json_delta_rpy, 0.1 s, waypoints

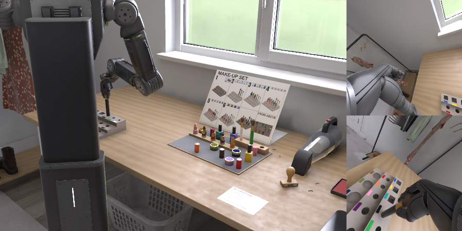R 478 -109 927, 0 0 -100, 85 53 0, 10, tips 12 25 104, 20 47 106, 5 48 105, -8 36 47, -18 35 43. L 548 32 1351, 0 0 -100, -100 0 0, 81, tips 13 10 103, 18 -89 104, 3 -90 105, -11 -90 102, -24 -88 86. Base. Camera -1330 -223 1511, 92 -12 -36, -13 -99 0

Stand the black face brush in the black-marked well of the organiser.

{"right": {"position": {"x": 6.5, "y": 0.6, "z": -0.5}, "rotation": {"roll": -0.1, "pitch": 0.1, "yaw": -0.4}, "grip": 0.00, "thumb": {"thumb_x": 2.9, "thumb_y": 11.5, "thumb_z": -2.7}, "index": {"index_x": -1.4, "index_y": -8.9, "index_z": -2.8}, "middle": {"middle_x": -0.3, "middle_y": -3.8, "middle_z": -1.8}, "ring": {"ring_x": -0.1, "ring_y": 0.2, "ring_z": -0.1}, "little": {"little_x": 0.4, "little_y": -0.5, "little_z": 0.3}}, "left": {"position": {"x": -0.1, "y": -0.2, "z": 0.0}, "rotation": {"roll": 0.0, "pitch": -0.1, "yaw": 0.0}}, "base": {"forward": -0.3, "left": 0.5, "turn_left": 0.0}}
